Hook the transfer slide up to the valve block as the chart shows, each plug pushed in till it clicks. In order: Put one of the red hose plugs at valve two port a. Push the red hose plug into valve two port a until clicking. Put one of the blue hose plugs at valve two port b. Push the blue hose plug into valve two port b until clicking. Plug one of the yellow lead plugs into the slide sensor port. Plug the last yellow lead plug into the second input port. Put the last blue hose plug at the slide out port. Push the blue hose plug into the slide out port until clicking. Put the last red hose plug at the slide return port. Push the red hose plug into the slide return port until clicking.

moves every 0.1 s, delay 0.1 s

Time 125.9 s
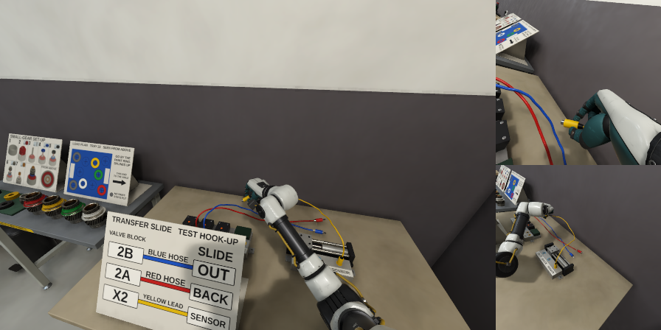C529 R502625404472587540454451574004t516532624i517557626m506545563r490543556l478542551e559624299 E469528

R499501481509486488500t502516495i502484494
R499501481509486488500
R499501481509485487500
R498502481509485487500
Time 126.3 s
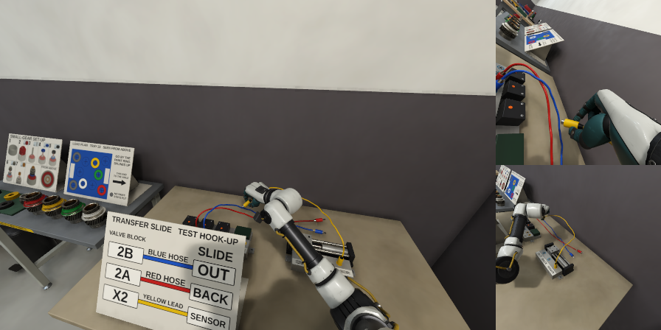C529 R502626398477586545436452559004t517532624i516557626m506545563r490543556l478542551e564624296 E469528

R497503481508485488500
R497502481509485488500
R497503480509485488500
R497503480509486488500
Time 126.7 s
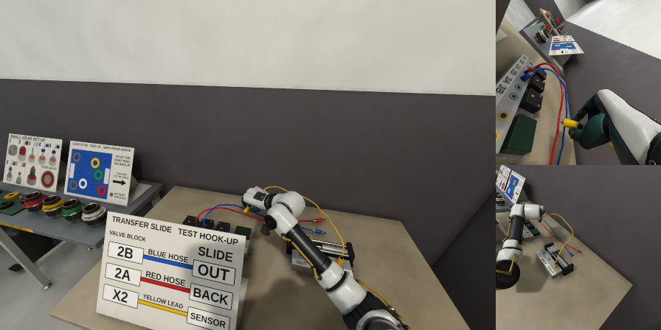C529 R502627390483583553416460536004t517532624i516557626m506545563r490543556l478542551e571623293 E469528

R496504480509486489500
R496504480510485489500
R496505480510484490500
R495506480510484490500
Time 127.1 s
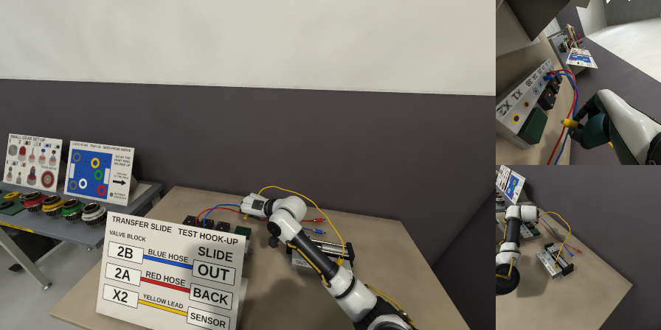C529 R501629383484578560405471514004t517532624i516557626m506545563r490543556l478542551e576622290 E469528

R495507480510485490500
R495509479510485490500
R495510479510485491500
R495512481509486492500
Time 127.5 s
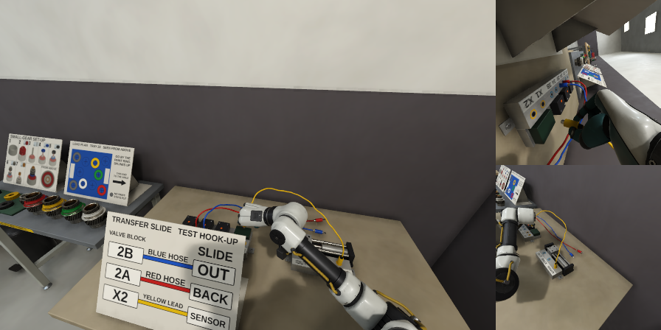C529 R499633375481572567402484490004t517532624i516557626m506545563r490543556l478542551e579622287 E469528

R495515484508488493500
R496518487506490495500
R497519490504493497500
R498513495
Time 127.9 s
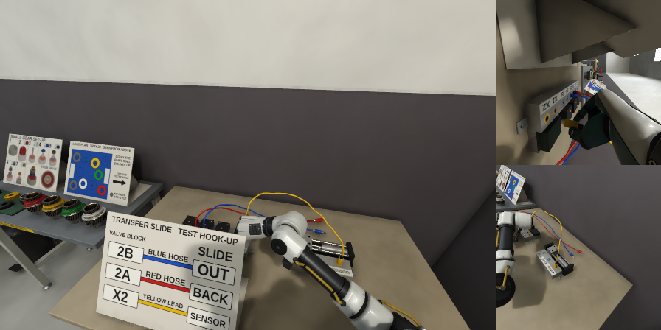C529 R497639370476567571404494473004t517532624i516557626m506545563r490543556l478542551e579624283 E469528

Rt500515495
hold
hold
hold
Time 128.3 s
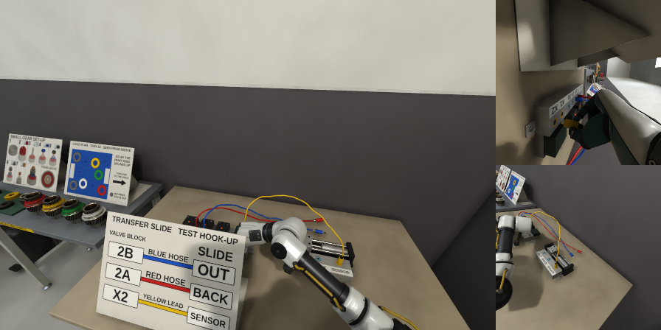C529 R497642369475566571404494472004t516532624i516557626m506545563r490543556l478542551e578624282 E469528

hold
hold
R498499500
hold
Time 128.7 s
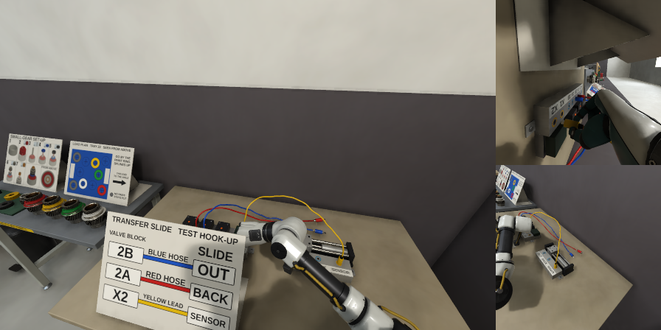C529 R497642369475566571404494472004t516532624i516557626m506545563r490543556l478542551e578624282 E469528

hold
hold
R501503499501500498500
R502506498501500496500
R502507498501500496500
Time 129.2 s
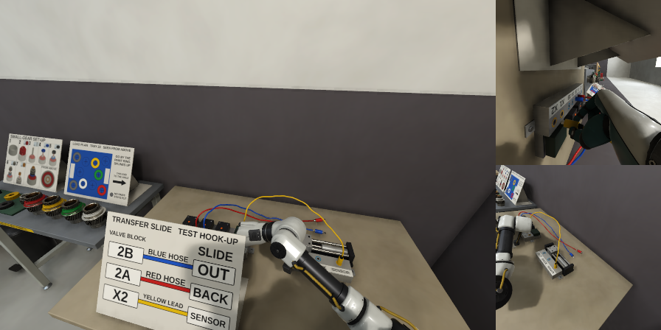C529 R497643369476566571404496472004t516532624i516557626m506545563r490543556l478542551e577625281 E469528

R500504499
R500503499
R499503499
R499503499
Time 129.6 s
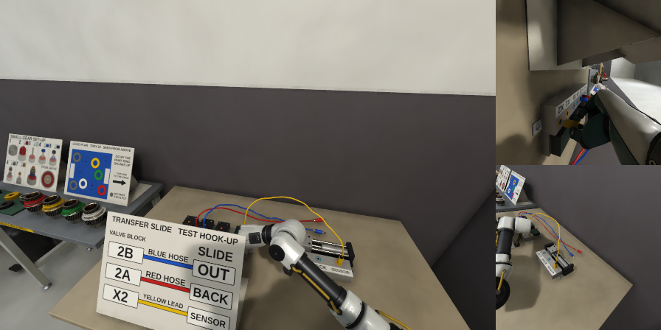C529 R498645369478566572404499472004t516532624i516557626m506545563r490543556l478542551e577626280 E469528

R499502500
R499502500
R499502500t502517494i503482493
Rt502520493i504479491
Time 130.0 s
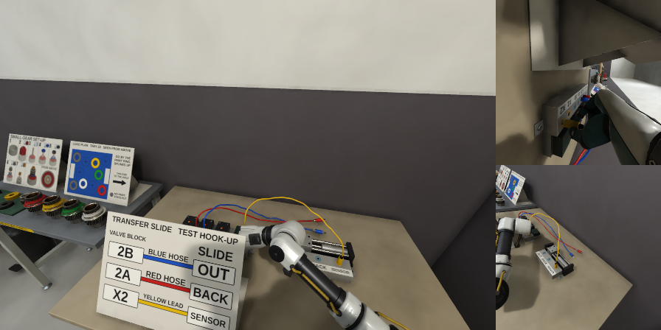C529 R498646369478566572404498472004t515532624i516557626m506545563r490543556l478542551e576627280 E469528

R500501500t503523491i505476489
Rt503526489i505473487
Rt504529488i506470485
Rt505532485i507468482
R500503500t505533484i507466480
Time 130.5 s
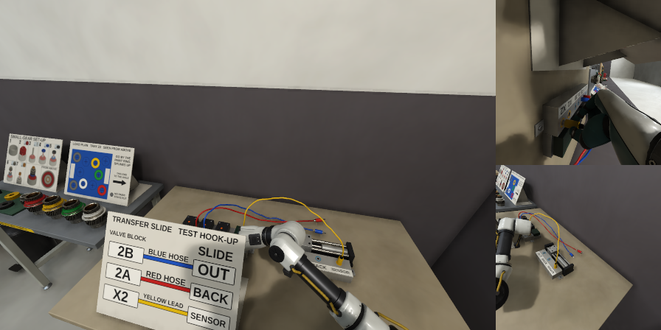C529 R498646369478566572404498472003t515533624i516557626m506545563r490543556l478542551e576627280 E469528

R501505500t505534484
R501508500
R502510500
R503510500
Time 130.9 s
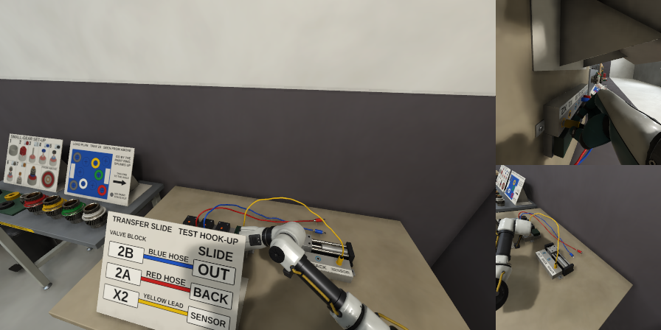C529 R498647369477565572404498472002t514534624i516557626m506545563r490543556l478542551e576627280 E469528

R504511499
hold
R501510499
R499509500t509532485
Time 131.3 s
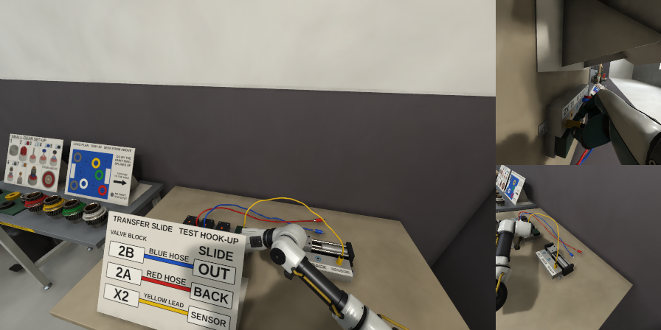C529 R499648369477565572404498471002t512535623i516558626m506545563r490543556l478542551e577627279 E469528

R498508502
R499508504
R502508505
R503506504
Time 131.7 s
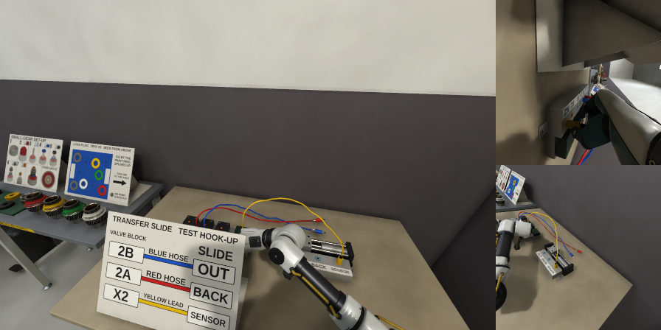C529 R498649369477565572404498472002t512535623i516558626m506545563r490543556l478542551e576627279 E469528

R504506501t510532485
R503504500
R500500500
R499498500
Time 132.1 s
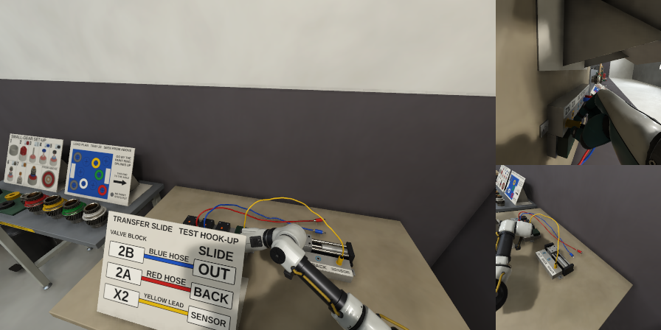C529 R499649369477566572404498471002t513534623i516558626m506545563r490543556l478542551e577627279 E469528

R498497500
R498497500
R499496500
Rt508531486i506468484
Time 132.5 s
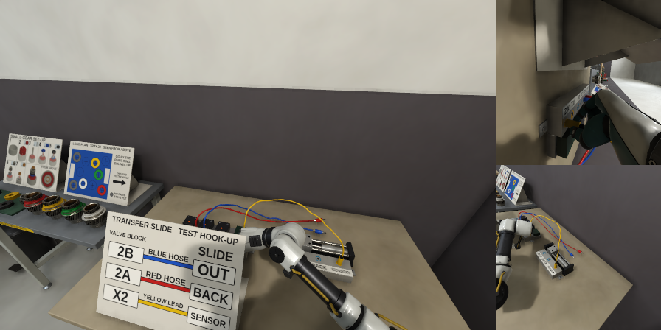C529 R498648369478566571404498472002t515534624i516557625m506545563r490543556l478542551e576627279 E469528

R499498500t507526489i505473487r500501499
R499499499t507529487i506470485
Rt507532485i507467482
Rt507534483i507466481
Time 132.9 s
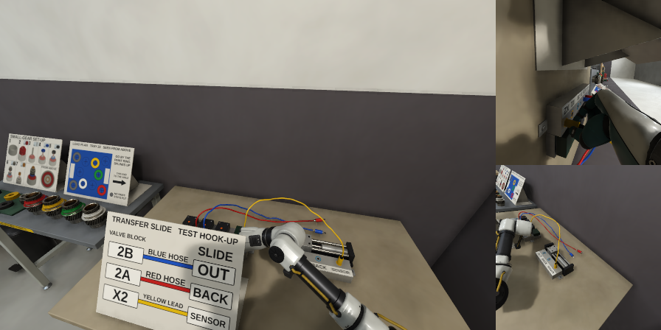C529 R498648369478566571404499472003t516533624i516557626m506545563r490543556l478542551e576627279 E469528

R499499500
hold
hold
Rt507527489i505473487l500500499
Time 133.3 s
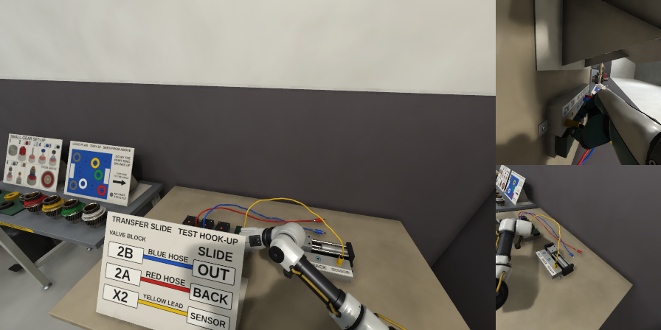C529 R498648369478566571404499472003t516533624i516557626m506545562r490543555l478542550e576627279 E469528

Rt506519493i503481492m500500499
Rt505512497i502487496
Rt502504499i501496499m500501500
Rt500499500i500501500m500500501l500500501
Rt500498499i500503499
Rt500496499i500504499
Rt499494500i499508500m500500502r500500503l500500501
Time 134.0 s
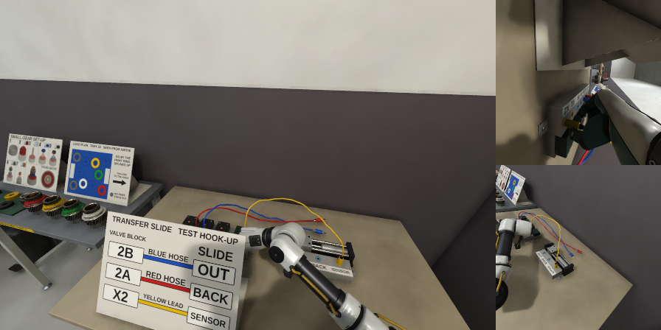C529 R498648369478566572404499472008t516530624i516560625m506545563r490544555l477542551e576627279 E469528

Rt499497501m500497505r500498506l501497504
Ri499503500m500498508r500497507l501498506
Rt500501500m500499504r500499504l501499503
R499497497t500501500m500500502r500500502l501500502
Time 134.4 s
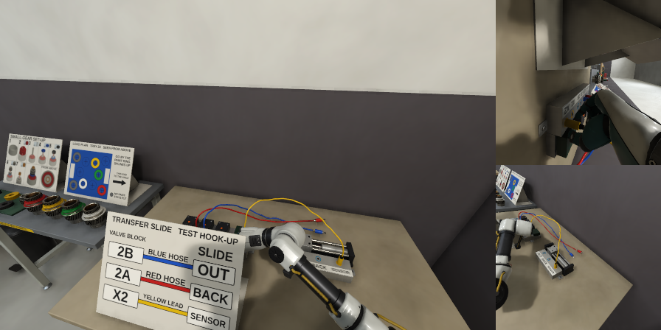C529 R498648369478566572404499472013t515527624i515566625m507543570r490541562l478540556e576627279 E469528

R500494495t500501500m500500502r500500502l500500502
R501490492
R503486489m500500502r500500502l500500502
R504482485m500500502r500500502
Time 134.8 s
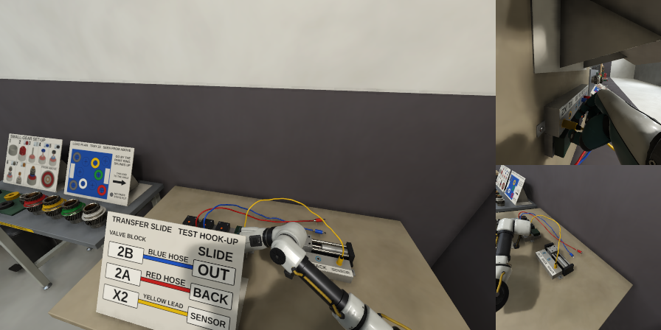C529 R499646367478566572404499472012t515528624i515566625m507543571r490541564l478540558e578626279 E469528

R504481484m500500502l501500501
R502487488r500499501
R500494495m500501502
hold
